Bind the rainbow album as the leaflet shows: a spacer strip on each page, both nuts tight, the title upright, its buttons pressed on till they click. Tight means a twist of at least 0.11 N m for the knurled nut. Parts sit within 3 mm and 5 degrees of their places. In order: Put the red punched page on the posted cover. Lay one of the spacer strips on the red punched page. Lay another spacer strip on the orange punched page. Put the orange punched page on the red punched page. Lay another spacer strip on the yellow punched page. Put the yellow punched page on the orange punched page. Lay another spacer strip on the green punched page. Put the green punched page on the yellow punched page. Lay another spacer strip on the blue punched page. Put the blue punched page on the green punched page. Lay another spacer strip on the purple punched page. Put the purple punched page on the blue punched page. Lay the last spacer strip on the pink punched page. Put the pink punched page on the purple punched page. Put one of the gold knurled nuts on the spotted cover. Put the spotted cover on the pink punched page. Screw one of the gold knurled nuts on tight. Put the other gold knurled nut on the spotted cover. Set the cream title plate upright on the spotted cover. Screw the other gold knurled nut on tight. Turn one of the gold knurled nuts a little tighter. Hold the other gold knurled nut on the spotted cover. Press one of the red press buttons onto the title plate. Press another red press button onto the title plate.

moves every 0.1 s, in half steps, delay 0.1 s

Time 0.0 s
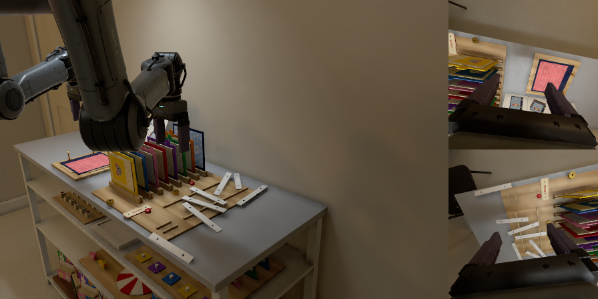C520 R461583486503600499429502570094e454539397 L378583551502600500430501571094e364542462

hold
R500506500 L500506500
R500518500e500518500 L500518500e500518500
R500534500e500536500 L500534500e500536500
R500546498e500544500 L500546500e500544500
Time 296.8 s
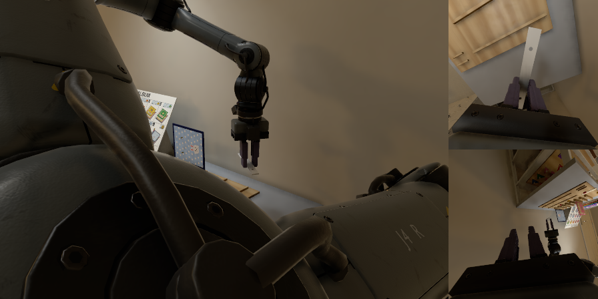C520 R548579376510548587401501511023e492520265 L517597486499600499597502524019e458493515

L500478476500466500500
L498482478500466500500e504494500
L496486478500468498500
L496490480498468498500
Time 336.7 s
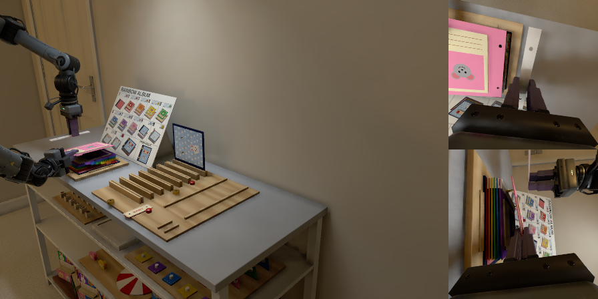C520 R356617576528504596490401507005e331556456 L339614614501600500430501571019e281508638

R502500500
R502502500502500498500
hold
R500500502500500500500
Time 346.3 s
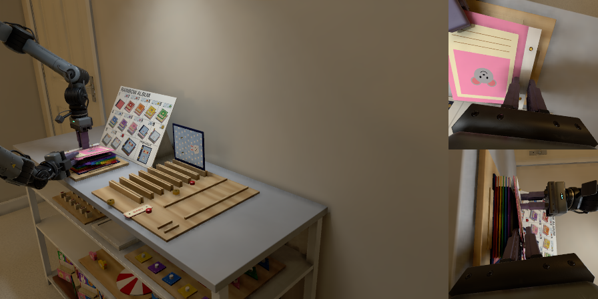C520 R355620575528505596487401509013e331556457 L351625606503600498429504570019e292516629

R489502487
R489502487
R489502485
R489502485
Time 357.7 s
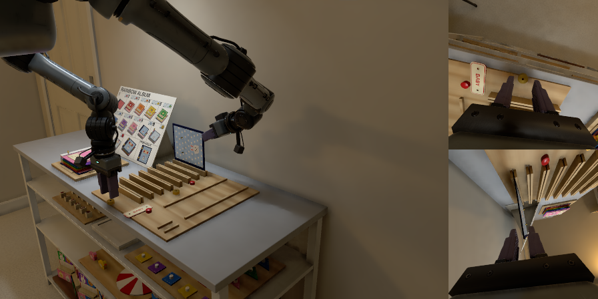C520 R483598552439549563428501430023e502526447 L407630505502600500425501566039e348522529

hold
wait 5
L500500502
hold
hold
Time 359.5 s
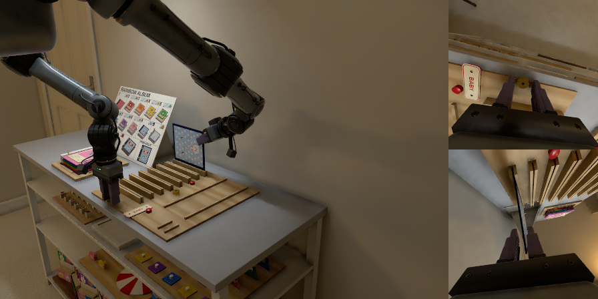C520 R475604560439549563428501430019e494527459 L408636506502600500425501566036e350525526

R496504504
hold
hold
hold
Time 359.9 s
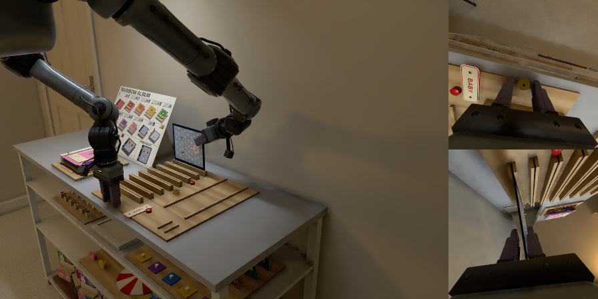C520 R475605561439549563428501430019e493527460 L408637506502600500425502566038e350525525

hold
L500500500500500500503
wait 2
R500500500500500500492 L500500500500500500496
hold
R498500498
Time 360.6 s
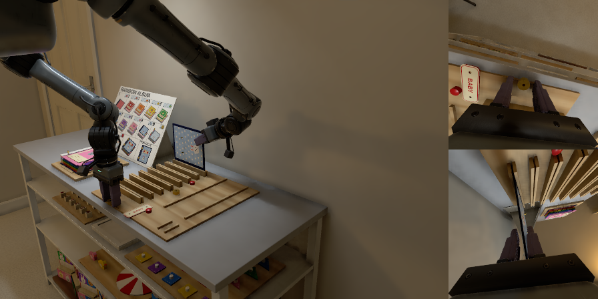C520 R475605561439549563428501430019e493527460 L408637506502600500425502566041e350525525

hold
L500500500500500500496
L500500500
L500500500500500500496
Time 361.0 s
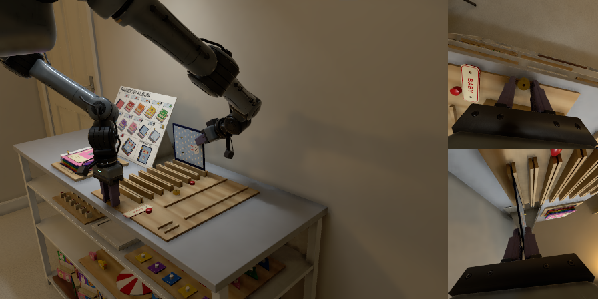C520 R474605560440549563428501430011e493528459 L408637506502600500425502566033e350525525

hold
L500500500500500500496
hold
L500500500500500500496
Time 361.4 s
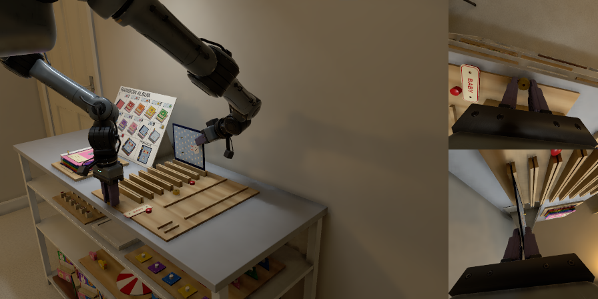C520 R474605560439549563428501430011e493528459 L408637506502600500425502566025e350525525

hold
L500500500500500500496
hold
R500500500500500500489 L500500500500500500496
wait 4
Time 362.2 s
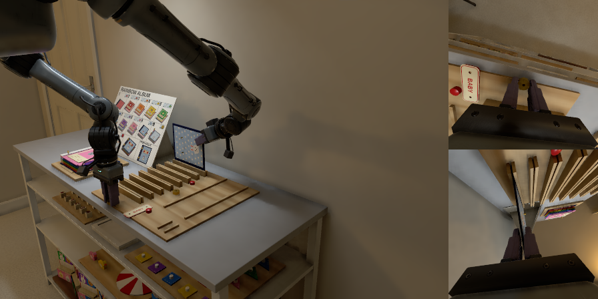C520 R474605560439549563428501430008e493528459 L408637506502600500425502566023e350525525

hold
hold
hold
R500490500 L500486500
R500476500 L498472502
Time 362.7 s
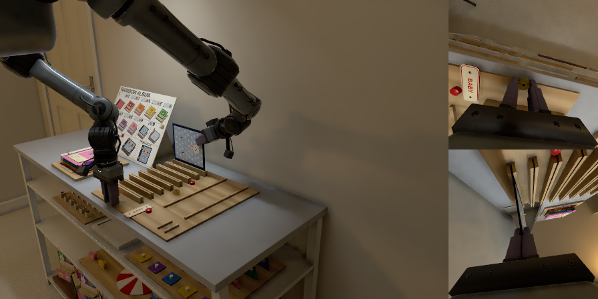C520 R474604560439549563428501430006e494528459 L408636506502600500425502566023e349525526

R500466502 L496464504e494480519
R500458500500500502500 L493462507500498500500
R501454494500502504500 L487460515500494500500
R501454486499504508500 L480462522500494500500
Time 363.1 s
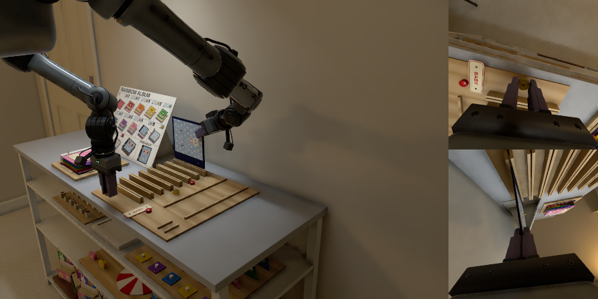C520 R474595560440549563428500431006e498527452 L406627508502600500423502564023e346520530

R498450478497508514500 L474464526500492500500
R493448470498510518500 L471464533500490502500
R489454465496514522500 L465466537500490502500
R483462463496516526500 L463468537500490500500e456472524
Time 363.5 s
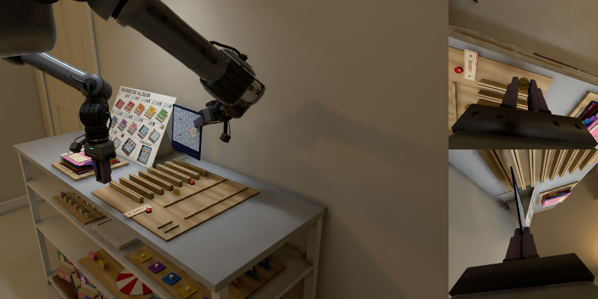C520 R473584554439543567423488437006e502530439 L399619515502600501419501559023e338516535

R477474466496516528500 L461468539500490500500e456470522
R473484470494516529500 L463468541500488500500e455474518
R470488475494516529500 L463468541500488500500e455476514
R468490475494516529500 L463468537498488500500e457476512
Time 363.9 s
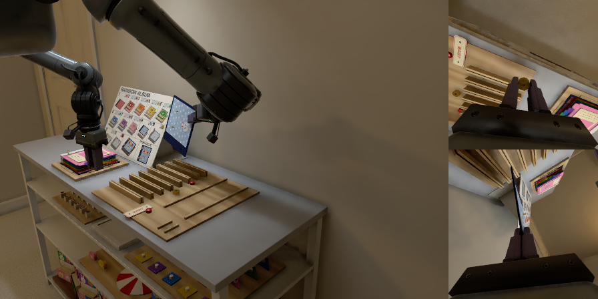C520 R468580548440534572420471447006e500534429 L392613522502600501415501552023e330511539

R468494473494518529500 L461466537500490500500e457474512
R470494473494518529500 L461466541500490500500e455472510
R468494473494516529500 L461466541500488500500
R470492476496516526500 L463468539500488500500
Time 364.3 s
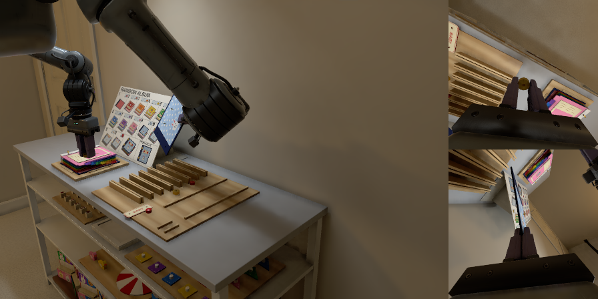C520 R460578541444524579423449462006e493541414 L382604532502600501410502544023e317503542

R470492476496518526500 L465472535500490500500
R470494475494518529500 L469474533500492500500
R468494475494516529500 L476480528500492502500
R466496473494516527500 L482484522500494502500
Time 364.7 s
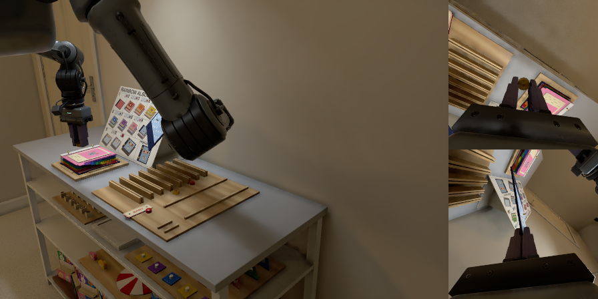C520 R453576536451517586432432474006e483546404 L375598539502600501407501537023e309499542

R463500471494516527500 L487490515500496500500
R459504467496518528500 L491494509
R457506466494518529500
R455510464494516527500 L498498500
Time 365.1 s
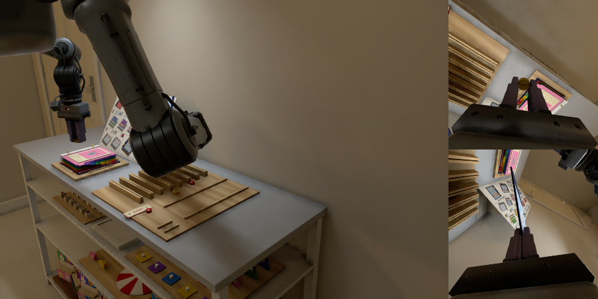C520 R444576528460512591445418486006e470549393 L373597542502600501407501536023e307498542

R453512464494516527500 L500500500
R449512464494518529500
R451514464494518529500e430498458
R453516464494516527500
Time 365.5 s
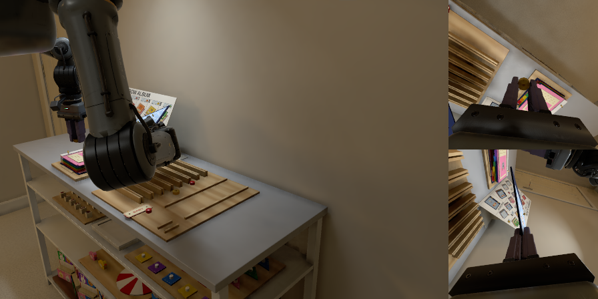C520 R433579521471509595463407497006e455550382 L373597542502600501407501536023e307498542

R453514466496516526500
R453512466496516526500
R459510469496514522500
R468508475496512518500
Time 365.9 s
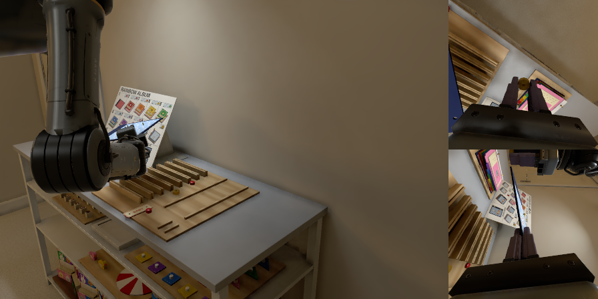C520 R424581513481508598481402504006e440547375 L373597541502600501407501536023e307498542

R479506484497508514500
R487504491499504508500
R494502497
R498500498
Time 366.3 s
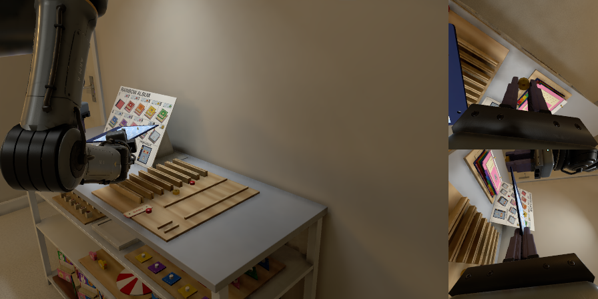C520 R421582511484508598488401506006e434546373 L373597542502600501407501536023e307498542

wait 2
B500501499
B501505497
B503512493
B505521489
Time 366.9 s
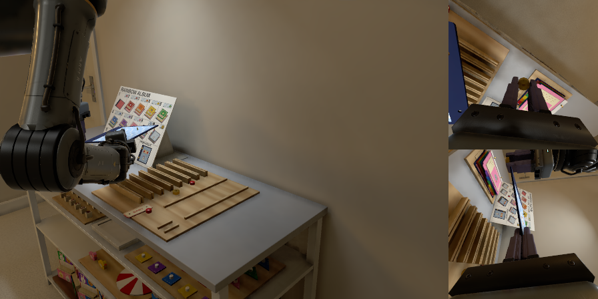C520 R420582511485508598488401507006e432546373 L373597542502600501407502536023e306498544

B507530484
B509537479
B510544475
R500498502500502500500 B512550472
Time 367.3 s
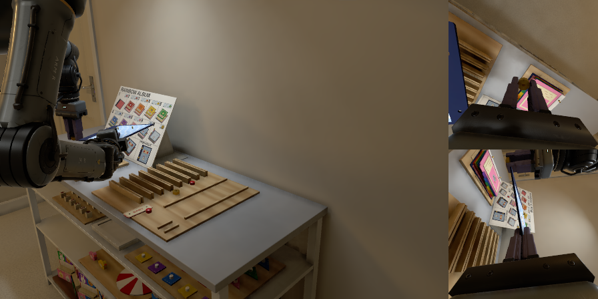C520 R412582517490508599489401507006e415546379 L367597551502600501409501541023e299498557

B514555469
B515559467
B515562465
B516564463
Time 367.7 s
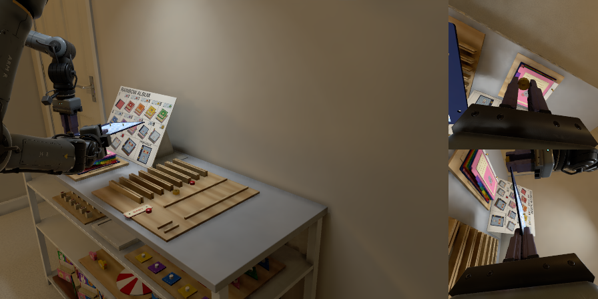C520 R399582528501509600489401509006e386546392 L357597566502600500414501550023e291498580

B517565463
R500500502 B517565463
B516564464
B515562465
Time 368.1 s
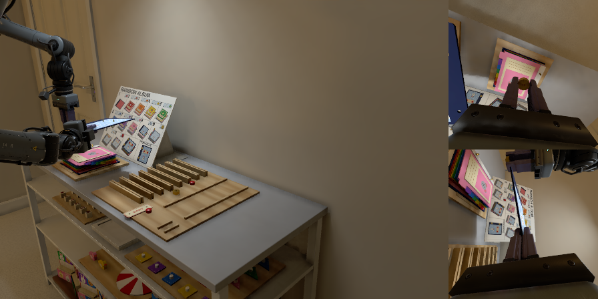C520 R385582543512509599491401510006e357546409 L348597586502600500420501560023e284498607

B514558467
B513554470
B512548473
B511542476
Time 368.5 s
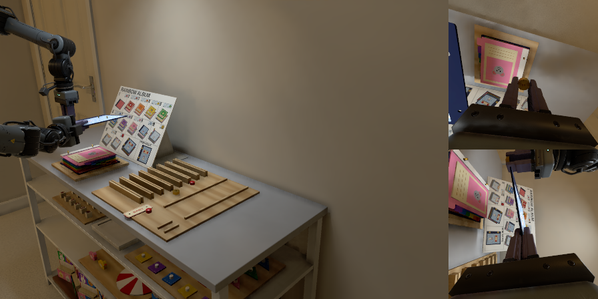C520 R375582557522509597492401511006e334546425 L342597603502600500426501568023e281498630

B509535480
B506528484
B504519489
B502511494
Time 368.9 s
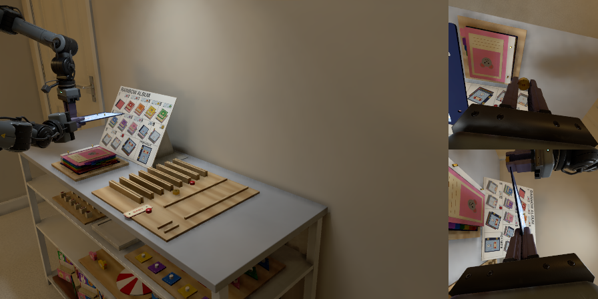C520 R370582565528508596492401511006e323546435 L340597613502600500430501572023e280498642

hold
hold
hold
hold
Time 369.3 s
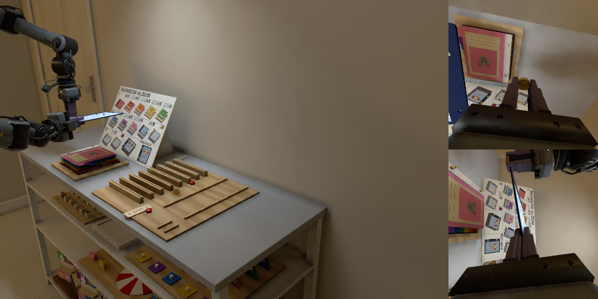C520 R369582566529509595492401511006e322546435 L340597614502600500431501572023e280498643

hold
R494522501 L500510500
R486544503 L498520500
R480558506502498500500 L496526500
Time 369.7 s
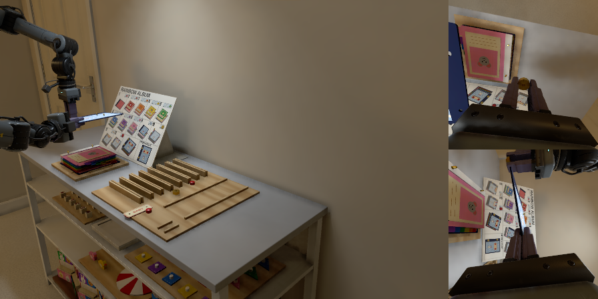C520 R368586566528509595492401511006e323547437 L340598614502600500431501572023e280499642

R480566506 L498528500
R484568505 L500532500500498500500
R487566507 L498536500
R488560505 L498536500
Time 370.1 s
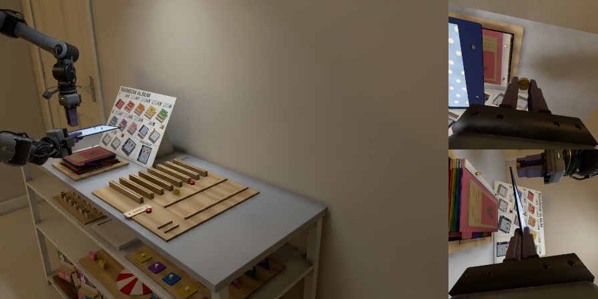C520 R365598567528508596492401510006e324549441 L339604614502600500430501572023e280502641

R492554503 L498532502
R498546500 L500526502
R500534500 L500522500
R500522500 L500516500500498500500
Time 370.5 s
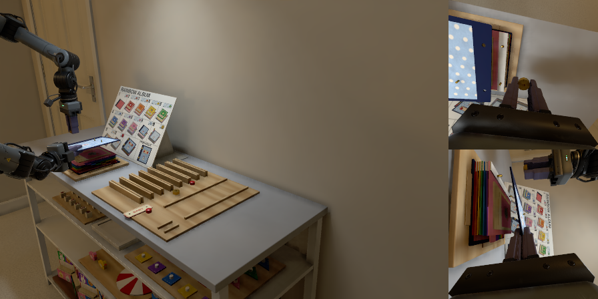C520 R363612568528508596492401510006e327553448 L339612614502600500430501572023e281507640

R498514498 L500510500
R500506500
hold
hold
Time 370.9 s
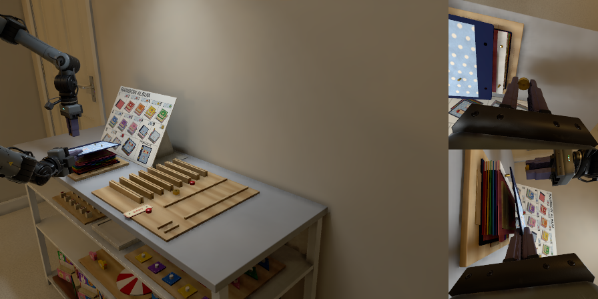C520 R363614568528508596492401511006e328553449 L339614614502600500430501571023e281507639

R500500500
hold
R495500506500498502500
R491502513
R487504515
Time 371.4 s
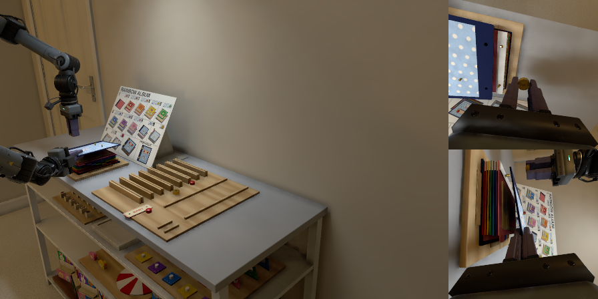C520 R362614569527508596493401511006e328554450 L339614614502600500430501571023e281507639

R485504517502500500500
R485504513
R489504511
R493506507
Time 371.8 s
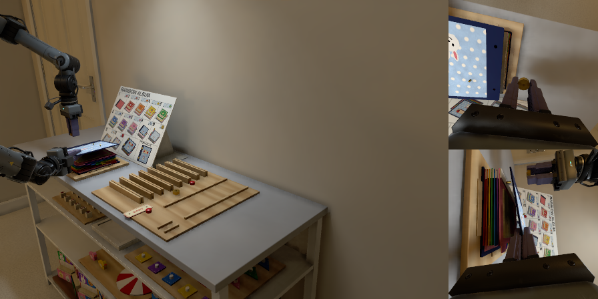C520 R359615572527508596493401510006e327554453 L339614614502600500430501571023e281507639

R498506502
R500504500
R500504500
hold
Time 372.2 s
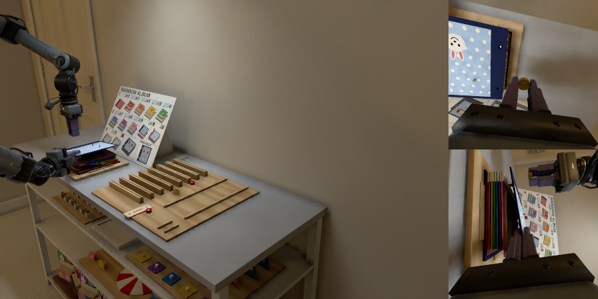C520 R359616572527508596493401510006e327555454 L339614614502600500430501571023e281507639

hold
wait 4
R502500498
hold
hold
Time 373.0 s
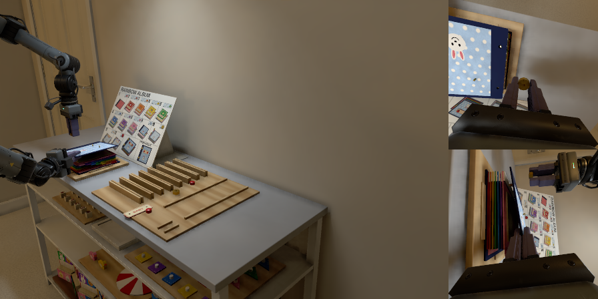C520 R359617572527508596493401510006e327555454 L339614614502600500430501571023e281507639

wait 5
R498502502
hold
R500502500
R500504500
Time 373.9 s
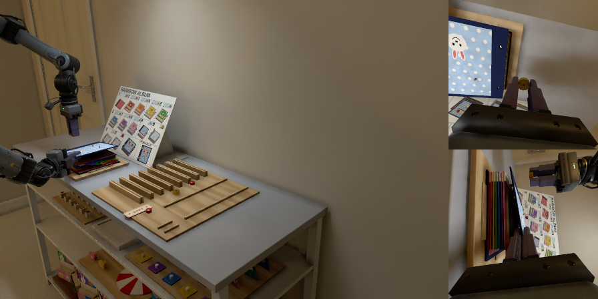C520 R358617573527508596493401510006e327555454 L339614614502600500430501571023e281507639

R500506500
R500506500
R500504500
R500504500
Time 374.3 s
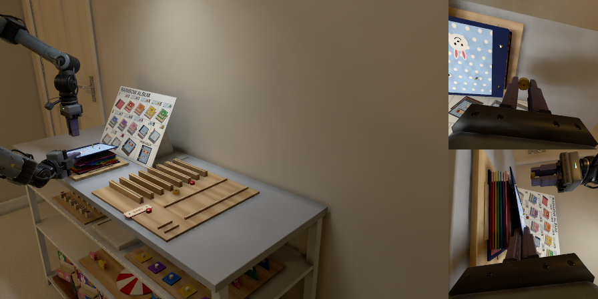C520 R358619572527508596493401510006e328555455 L339614614502600500430501571023e281507639

hold
hold
hold
R500500500 L499502486
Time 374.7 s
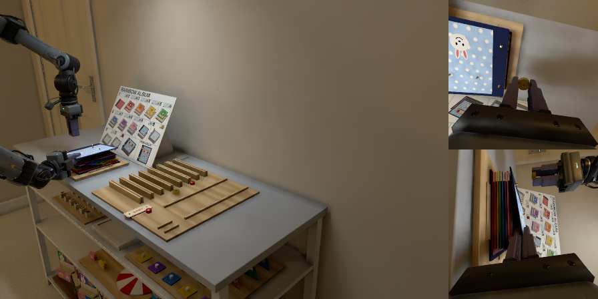C520 R358619572527508596493401510006e328555455 L339614614502600500430501571023e281507639

L499502470
L500504456e515506493
L502506450e519508490
L502506450e519514488
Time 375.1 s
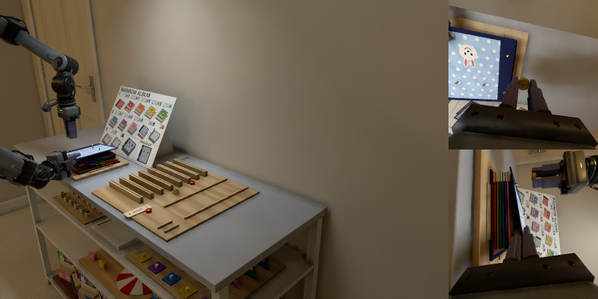C520 R358619572527508596493401510006e328555455 L339615606502600500430501571023e284509638

L502506448e519516486
L502504454e519514486
L503504460e515512489
L500504472e509508491
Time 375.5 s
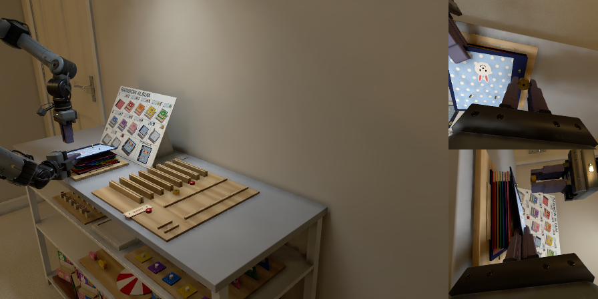C520 R358619572527508596493401510006e328555455 L339616595502600500430501571023e288512635

L499502484e506504496
hold
L500500500
hold
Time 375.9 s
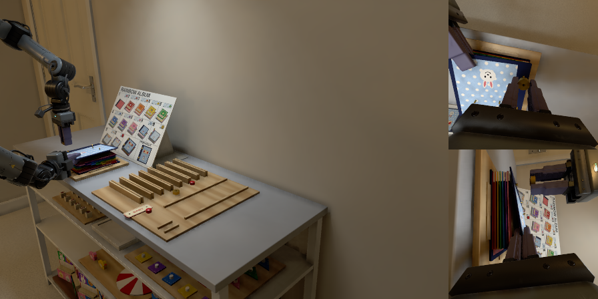C520 R358619572527508596493401510006e328555455 L339616593502600500430501571023e289513634

hold
L500506502
L502514502
L502518502
L502520502
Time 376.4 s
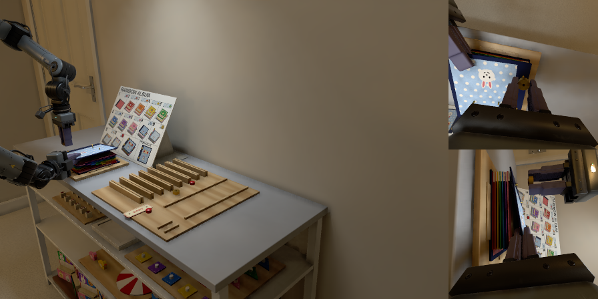C520 R358619572527508596493401510006e328555455 L339618593502600500430501571023e289514634

L500518502
L500514500
L500508500
L500504500
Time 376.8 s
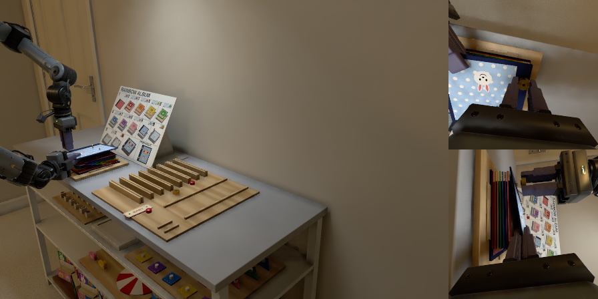C520 R358619572527508596493401510006e328555455 L340622594502600500430501571023e289516632

L500502500
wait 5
L500500498
hold
hold
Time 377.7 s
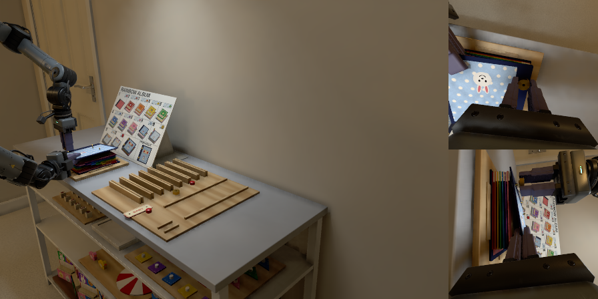C520 R358619572527508596493401510006e328555455 L340622593502600500430501571023e289516632

hold
L502500502
hold
L502500502
L500502502
L500502502
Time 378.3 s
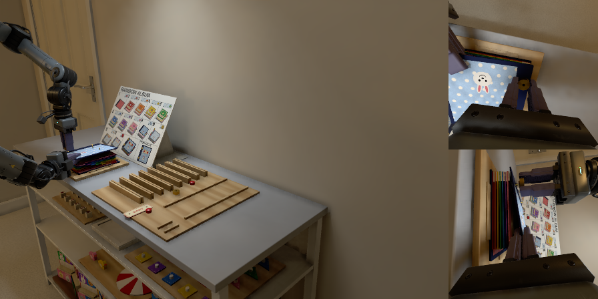C520 R358619572527508596493401510006e328555455 L340622594502600500430501571023e289516632

hold
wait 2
L502502500
hold
L500500500
